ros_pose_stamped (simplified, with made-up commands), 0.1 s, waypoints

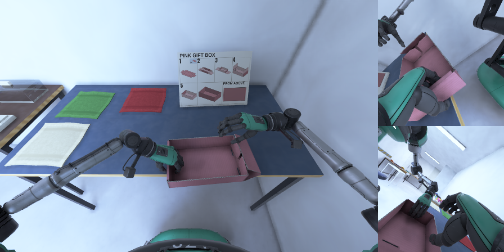R 433 -145 154, -6 71 -70, -6 70 71, 67, tips 15 6 124, 21 87 125, 4 87 125, -13 88 122, -28 88 110. L 365 75 27, -1 -4 -100, 0 100 -4, 32, tips 15 -23 125, 21 -70 125, 4 -70 125, -12 -71 121, -28 -72 109. Base. Head 0 44. Camera 111 0 576, 67 0 -74, 0 -100 0
right_pose: {position: {x: 0.4332, y: -0.1455, z: 0.1539}, orientation: {x: 0.039, y: -0.922, z: -0.386, w: 0.016}}
right_gripper: {position: 0.0665}
right_thumb: {thumb_x: 0.0146, thumb_y: 0.0057, thumb_z: 0.1244}
right_index: {index_x: 0.0209, index_y: 0.0872, index_z: 0.1250}
right_middle: {middle_x: 0.0044, middle_y: 0.0872, middle_z: 0.1252}
right_ring: {ring_x: -0.0128, ring_y: 0.0882, ring_z: 0.1219}
right_little: {little_x: -0.0277, little_y: 0.0882, little_z: 0.1096}
left_pose: {position: {x: 0.3645, y: 0.0751, z: 0.0270}, orientation: {x: 0.002, y: -1.000, z: 0.018, w: 0.006}}
left_gripper: {position: 0.0319}
left_thumb: {thumb_x: 0.0153, thumb_y: -0.0233, thumb_z: 0.1248}
left_index: {index_x: 0.0211, index_y: -0.0702, index_z: 0.1249}
left_middle: {middle_x: 0.0043, middle_y: -0.0702, middle_z: 0.1253}
left_ring: {ring_x: -0.0122, ring_y: -0.0708, ring_z: 0.1214}
left_little: {little_x: -0.0277, little_y: -0.0724, little_z: 0.1094}
base: {forward: 0.0000, left: 0.0000, turn_left: 0.000}
head: {pan: 0.000, tilt: 0.769}

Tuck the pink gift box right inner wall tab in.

right_pose: {position: {x: 0.4141, y: -0.2188, z: 0.1489}, orientation: {x: 0.039, y: -0.921, z: -0.388, w: 0.018}}
right_gripper: {position: 0.0667}
right_thumb: {thumb_x: 0.0146, thumb_y: 0.0056, thumb_z: 0.1245}
right_ring: {ring_x: -0.0124, ring_y: 0.0876, ring_z: 0.1221}
right_little: {little_x: -0.0284, little_y: 0.0891, little_z: 0.1094}
left_pose: {position: {x: 0.3645, y: 0.0753, z: 0.0272}, orientation: {x: 0.002, y: -1.000, z: 0.019, w: 0.005}}
left_gripper: {position: 0.0328}
left_thumb: {thumb_x: 0.0155, thumb_y: -0.0234, thumb_z: 0.1248}
left_index: {index_x: 0.0216, index_y: -0.0699, index_z: 0.1249}
left_middle: {middle_x: 0.0034, middle_y: -0.0699, middle_z: 0.1249}
left_ring: {ring_x: -0.0122, ring_y: -0.0709, ring_z: 0.1214}
left_little: {little_x: -0.0278, little_y: -0.0726, little_z: 0.1094}
head: {pan: 0.003, tilt: 0.767}
